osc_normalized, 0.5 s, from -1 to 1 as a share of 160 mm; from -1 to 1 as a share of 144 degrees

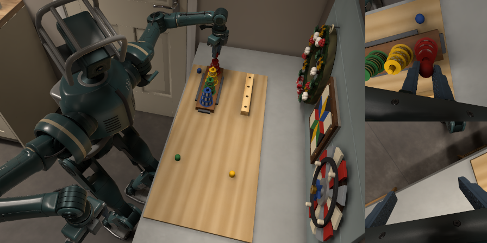R 291 -389 240, 0 0 -100, 0 100 0, 110. L 232 624 155, -1 0 -100, 22 98 0, 23. Base. Camera 660 -532 1121, -30 56 -78, 88 48 0

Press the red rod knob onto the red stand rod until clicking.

[0.000, 0.000, 0.000, 0.000, 0.000, 0.000, -1.00, -0.001, -0.004, -0.111, 0.000, 0.000, 0.000, 1.00, 0.000, 0.000, 0.000]
